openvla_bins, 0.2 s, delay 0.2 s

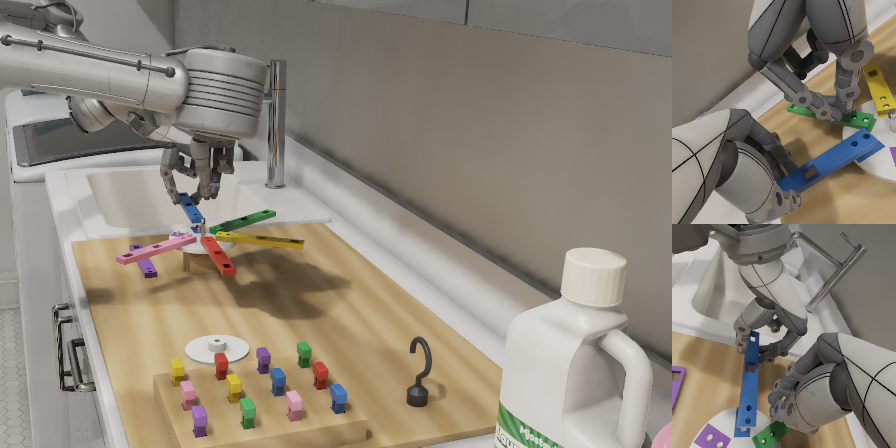R -231 -60 1498, -4 96 29, 10 -28 96, 0, tips 18 44 134, 26 55 136, 7 53 135, -11 45 65. L -284 -52 1586, -3 95 30, -93 9 -36, 17, tips 15 -31 134, 26 -64 136, 7 -65 135, -11 -46 60. Base. Camera 541, 4 -95 -30

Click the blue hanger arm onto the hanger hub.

128 128 127 128 127 129 0 128 128 128 128 128 128 128 128 128 128 128 128 128 128 128 128 128 128 6 128 128 128 128 128 128 128 128 128 128 128 128 128 128 128
